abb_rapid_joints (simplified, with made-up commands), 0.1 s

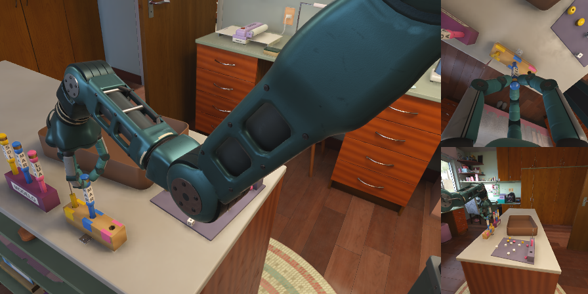R joints 23 26 84 8 -71 168, 552 -187 164, 0 0 -100, -98 20 0, 13, tips 0 -14 152, 13 7 152, -13 8 152. Torso joints 792. Base. Camera 158 244 614, 20 -80 -56, -96 -28 6
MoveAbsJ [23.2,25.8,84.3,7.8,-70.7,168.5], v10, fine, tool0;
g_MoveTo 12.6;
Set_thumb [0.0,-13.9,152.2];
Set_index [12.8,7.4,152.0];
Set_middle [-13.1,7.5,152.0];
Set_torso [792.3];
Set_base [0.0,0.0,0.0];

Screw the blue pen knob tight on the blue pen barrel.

MoveAbsJ [23.1,25.5,85.0,7.7,-71.2,168.6], v30, fine, tool0;
g_MoveTo 0.0;
Set_thumb [0.0,-8.4,150.1];
Set_index [6.3,2.9,149.3];
Set_middle [-7.1,3.6,149.1];
